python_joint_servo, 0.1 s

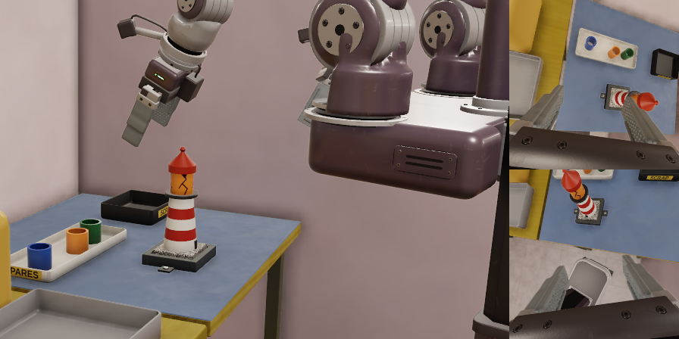R joints 21 6 25 138 87 28 41, 322 -176 271, 30 39 -87, 58 -80 -16, 82. L joints -3 -8 48 115 -9 -5 -151, 421 167 281, 50 -4 -87, 24 -95 18, 88. Torso joints 845. Base. Camera -335 1033 467, 53 -82 -21, -84 -55 5
right.servo_j([0.368, 0.099, 0.441, 2.416, 1.512, 0.495, 0.716])
right.gripper.move(0.082)
left.servo_j([-0.054, -0.144, 0.846, 2.000, -0.161, -0.081, -2.629])
left.gripper.move(0.088)
torso.move(0.845)
base.move(0.000, 0.000, 0.000)

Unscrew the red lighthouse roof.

right.servo_j([0.197, 0.227, 0.311, 2.364, 1.415, 0.237, 1.220])
right.gripper.move(0.077)
left.servo_j([-0.214, -0.111, 0.914, 1.763, -0.470, 0.210, -2.211])
torso.move(0.847)
